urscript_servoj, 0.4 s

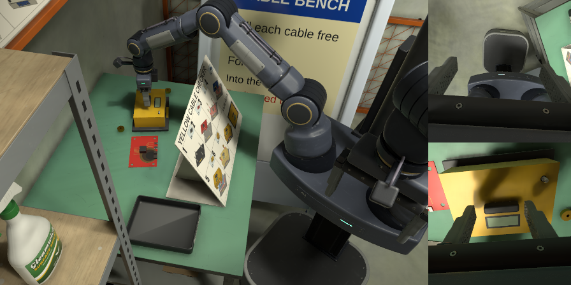R joints 72 38 -5 64 -3 58 -29, 198 -736 99, 0 0 -100, -71 -71 0, 64. L joints -32 25 3 54 -19 111 29, 436 90 510, 0 0 -100, 0 -100 0, 110. Torso joints 576. Base. Camera 828 98 987, -52 -42 -74, -66 75 4
servoj([1.2522, 0.6674, -0.0870, 1.1251, -0.0443, 1.0082, -0.5086]) # right
rq_move(106) # right
servoj([-0.5537, 0.4377, 0.0556, 0.9499, -0.3320, 1.9417, 0.5145]) # left
rq_move(0) # left
set_torso([0.576])
set_base([0.000, 0.000, 0.0000])

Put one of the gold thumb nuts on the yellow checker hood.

servoj([1.1130, 0.8133, -0.1006, 0.8718, -0.0700, 1.1350, -0.3751]) # right
rq_move(166) # right
set_base([0.000, 0.000, 0.0001])
